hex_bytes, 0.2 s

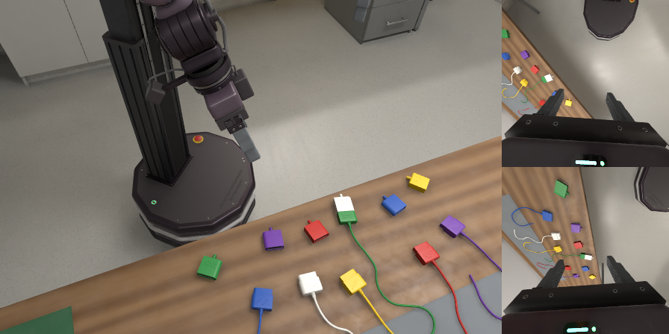R -6 471 440, 38 92 -9, -24 19 95, 81. L 224 385 716, -6 99 -11, 34 12 93, 81. Camera 710, 0 78 62, 100 -1 0

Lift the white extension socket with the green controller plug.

6E88BE9AE8F96B25175187AB7BC7DD8AA82A7D2503
